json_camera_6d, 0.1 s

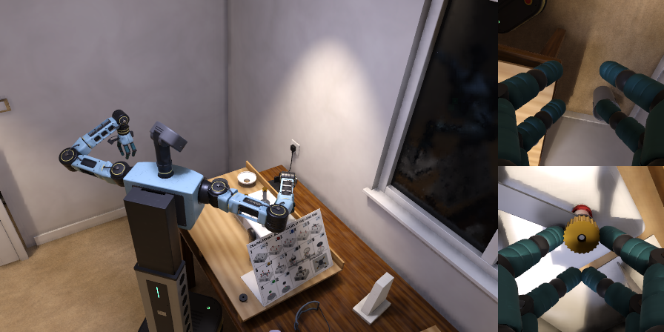R 180 236 1984, -2 80 60, 100 6 -4, 25, tips 19 -20 131, 19 21 132, -19 7 127, -19 -7 127. L -646 -65 2068, -3 80 60, -70 -44 56, 28, tips 19 22 131, 19 -22 131, -19 -21 131, -19 21 131. Base. Camera 1607, 3 -80 -60
{"right": {"position": [0.180, 0.236, 1.984], "rotation": [0.069, -0.600, 0.797, 0.997, 0.058, -0.043], "gripper": 0.025, "thumb": [0.019, -0.020, 0.131], "index": [0.019, 0.021, 0.132], "middle": [-0.019, 0.007, 0.127], "ring": [-0.019, -0.007, 0.127]}, "left": {"position": [-0.646, -0.065, 2.068], "rotation": [-0.712, 0.407, -0.571, -0.701, -0.444, 0.558], "gripper": 0.028, "thumb": [0.019, 0.022, 0.131], "index": [0.019, -0.022, 0.131], "middle": [-0.019, -0.021, 0.131], "ring": [-0.019, 0.021, 0.131]}, "base": [0.000, 0.000, 0.000]}

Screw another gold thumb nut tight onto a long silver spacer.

{"right": {"position": [0.189, 0.235, 1.985], "rotation": [-0.383, -0.564, 0.732, 0.924, -0.215, 0.318], "gripper": 0.037, "thumb": [0.018, -0.028, 0.131], "index": [0.019, 0.028, 0.131], "middle": [-0.019, 0.019, 0.129], "ring": [-0.019, -0.020, 0.129]}, "left": {"position": [-0.646, -0.065, 2.068], "rotation": [-0.712, 0.407, -0.571, -0.701, -0.444, 0.558], "gripper": 0.028, "thumb": [0.019, 0.022, 0.131], "index": [0.019, -0.022, 0.131], "middle": [-0.019, -0.022, 0.131], "ring": [-0.019, 0.021, 0.130]}, "base": [0.000, 0.000, 0.000]}
